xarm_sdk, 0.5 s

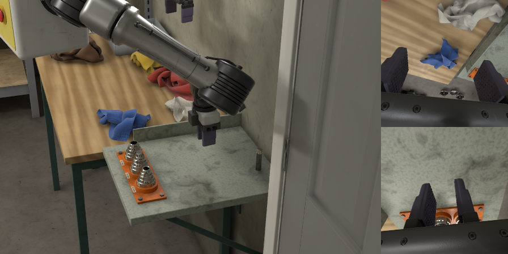R 402 -196 120, 5 0 -100, -20 -98 -1, 29. L 562 239 329, 0 0 -100, 0 -100 0, 94. Camera -450 -1513 1057, 45 74 -50, 86 -51 1
right.set_servo_cartesian([402.1, -195.7, 120.1, -179.6, -3.1, -11.5])
right.set_gripper_position(263)
left.set_servo_cartesian([562.5, 239.4, 329.0, 180.0, 0.0, 0.1])
left.set_gripper_position(850)

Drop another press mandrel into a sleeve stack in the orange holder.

right.set_servo_cartesian([512.4, -247.7, 120.3, -180.0, -5.4, -11.5])
left.set_servo_cartesian([562.5, 239.4, 328.8, 180.0, 0.0, 0.1])
